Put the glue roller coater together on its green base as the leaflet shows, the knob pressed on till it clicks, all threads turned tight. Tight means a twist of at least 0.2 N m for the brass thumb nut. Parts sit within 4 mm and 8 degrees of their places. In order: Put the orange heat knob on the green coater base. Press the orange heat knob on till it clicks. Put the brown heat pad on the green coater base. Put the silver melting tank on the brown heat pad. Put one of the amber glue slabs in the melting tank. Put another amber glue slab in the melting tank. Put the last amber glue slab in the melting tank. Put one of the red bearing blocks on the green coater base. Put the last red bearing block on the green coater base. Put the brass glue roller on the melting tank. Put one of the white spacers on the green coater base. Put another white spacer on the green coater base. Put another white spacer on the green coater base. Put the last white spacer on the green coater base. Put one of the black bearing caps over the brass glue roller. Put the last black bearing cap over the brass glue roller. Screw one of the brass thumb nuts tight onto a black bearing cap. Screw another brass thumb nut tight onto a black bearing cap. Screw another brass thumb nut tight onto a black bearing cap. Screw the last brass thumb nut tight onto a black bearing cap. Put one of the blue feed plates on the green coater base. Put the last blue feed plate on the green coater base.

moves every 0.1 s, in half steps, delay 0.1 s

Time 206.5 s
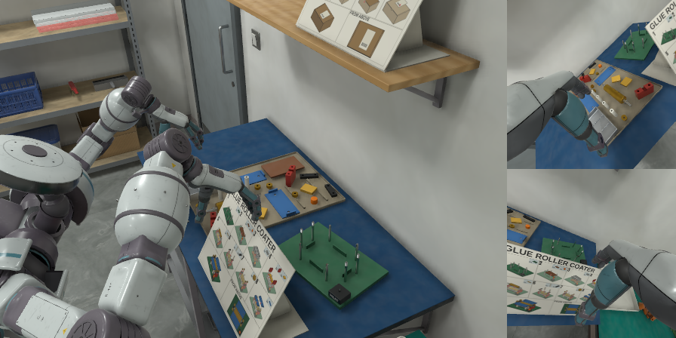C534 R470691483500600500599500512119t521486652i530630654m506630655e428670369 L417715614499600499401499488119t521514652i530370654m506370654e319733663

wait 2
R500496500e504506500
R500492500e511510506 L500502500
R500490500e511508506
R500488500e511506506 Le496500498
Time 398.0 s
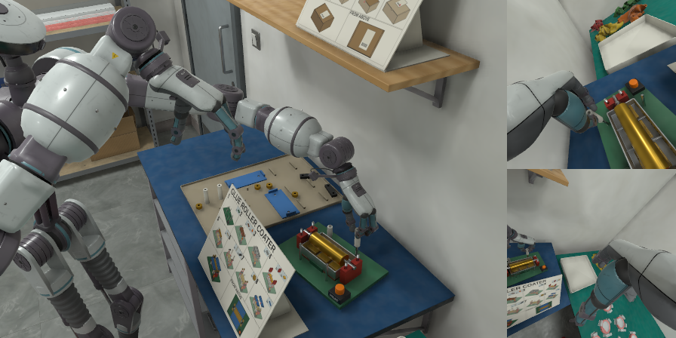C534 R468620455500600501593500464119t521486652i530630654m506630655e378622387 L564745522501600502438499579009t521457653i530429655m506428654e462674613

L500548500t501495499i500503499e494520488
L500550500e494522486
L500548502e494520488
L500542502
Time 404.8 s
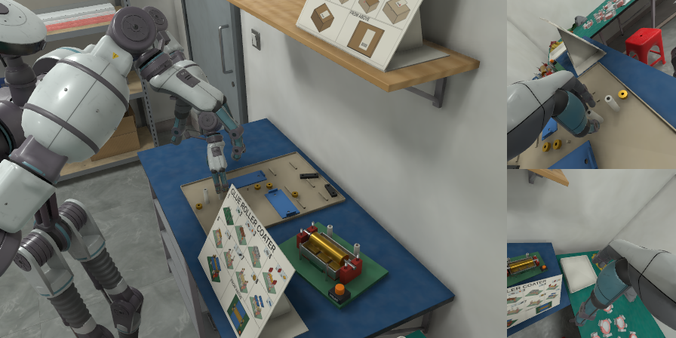C534 R468620455500600501593500464119t521486652i530630654m506630655e378622387 L448764617500600500469500595032t521468653i530416655m505416655e387629699

Lt501496500i500505500m501504500
Lt501492500i500508500m501507500
Lt500489500m500510500
Lt500495500i500506500m500505500
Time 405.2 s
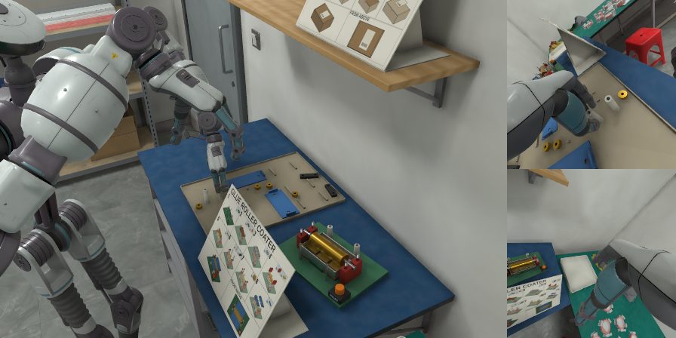C534 R468620455500600501593500464119t521486652i530630654m506630655e378622387 L448764617500600500469500595024t521465653i530420655m506419655e387629699

Lt500496500i500505500m500505500
Lt500498499i500503499m500501499
Lt501494498i500504498m500503499
Lt501493498i500504498
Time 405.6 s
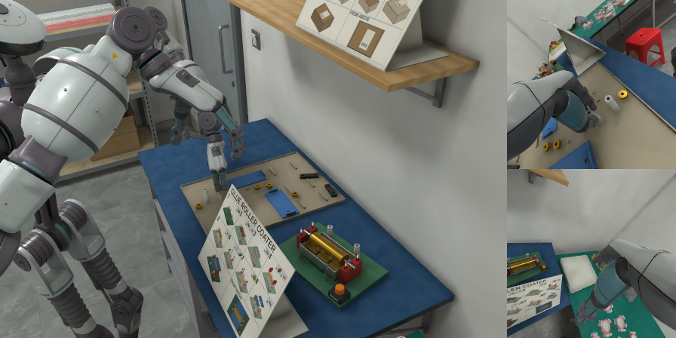C534 R468620455500600501593500464119t521486652i530630654m506630655e378622387 L448764617500600500469500595012t521458653i530426655m506426655e387629699

Lt500496499i500503499
hold
hold
L500472500t500496499m500502499
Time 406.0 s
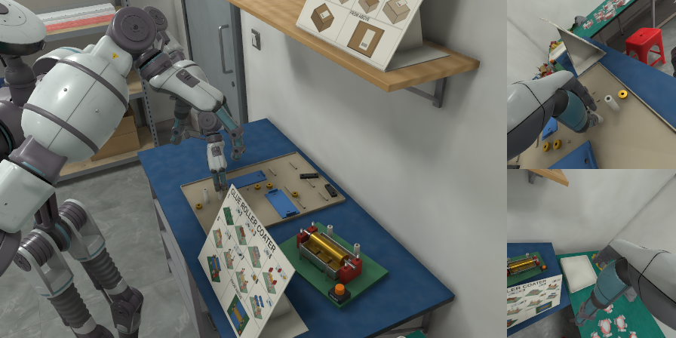C534 R468620455500600501593500464119t521486652i530630654m506630655e378622387 L448764617500600500469500595009t522456653i530428654m506427654e387629699

L500444500
L500422500
L500414498
L508408490t500495499m500503499
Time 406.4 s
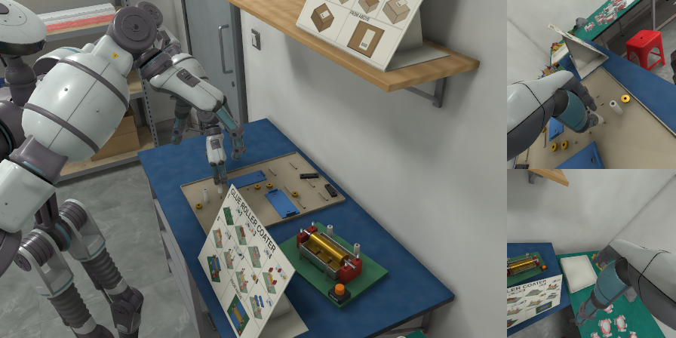C534 R468620455500600501593500464119t521486652i530630654m506630655e378622387 L448753617500600500469500595009t522456653i530428654m506427654e382623700

L518412476500500502500i500503499
L538434452t500494498
L557460428i500504499
L573484409
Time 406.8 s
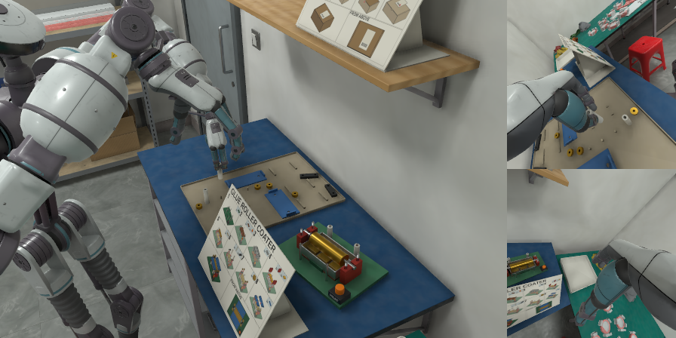C534 R468620455500600501593500464119t521486652i530630654m506630655e378622388 L452735612500600500469500595008t522456653i530428654m505427654e379617700

L581496399500498500500t499496499i500502500
L583500395t499497499
L581500397500496498500t499496499
L579500395t499495499i500503499
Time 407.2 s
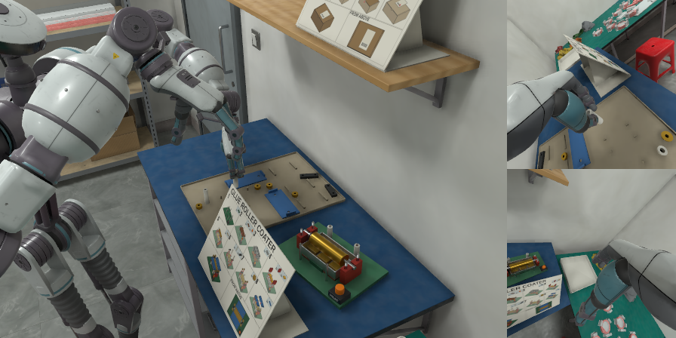C534 R468620455500600501593500464119t521486652i530630654m506630655e378622387 L469733591499600501468499595008t522456652i530428654m505427654e398634696

L581500395498498498500t500494499
L583500395500498498500m501504499e590584435
L583500395500496498500e591572425
L583498395t500494498i500503499
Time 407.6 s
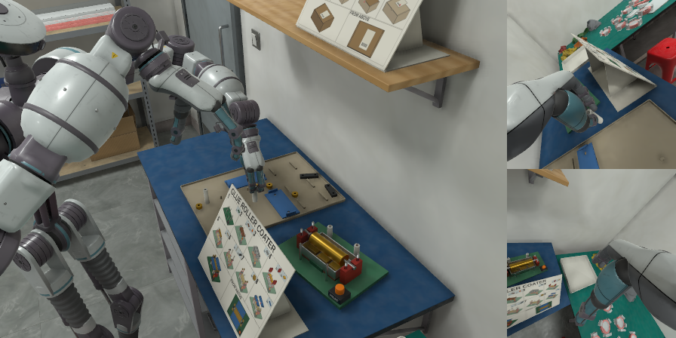C534 R468620455500600501593500464119t521486652i530630654m506630655e378622388 L486733568499600500466499594008t522456653i530429654m506427654e418655684

L581504395500498498500
L581500395500498498500
L581500395500498498500
L581502395500498496500e571534395
